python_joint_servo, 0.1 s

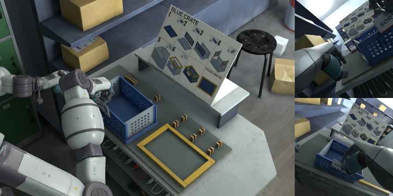R joints 57 31 -58 126 21 -89 61, 583 24 183, 4 11 -99, 99 16 6, 0, tips 23 51 152, 30 70 152, 6 69 153. L joints 7 49 -30 133 -28 -63 73, 532 253 91, 50 9 -86, -85 -14 -51, 27, tips 21 -34 153, 30 -82 154, 6 -82 155. Torso joints 522. Base. Camera 150 -1083 1361, 37 61 -70, 86 -52 0
right.servo_j([0.988, 0.541, -1.006, 2.198, 0.367, -1.558, 1.065])
right.gripper.move(0.000)
right.move_thumb(0.023, 0.051, 0.152)
right.move_index(0.030, 0.070, 0.152)
right.move_middle(0.006, 0.069, 0.153)
left.servo_j([0.121, 0.852, -0.522, 2.325, -0.491, -1.104, 1.267])
left.gripper.move(0.027)
left.move_thumb(0.021, -0.034, 0.153)
left.move_index(0.030, -0.082, 0.154)
left.move_middle(0.006, -0.082, 0.155)
torso.move(0.522)
base.move(0.000, 0.000, 0.000)

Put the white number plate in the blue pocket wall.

right.servo_j([0.987, 0.544, -1.004, 2.195, 0.373, -1.546, 1.058])
right.move_thumb(0.023, 0.060, 0.149)
right.move_index(0.030, 0.066, 0.150)
right.move_middle(0.006, 0.065, 0.151)
left.gripper.move(0.028)
left.move_index(0.030, -0.082, 0.155)
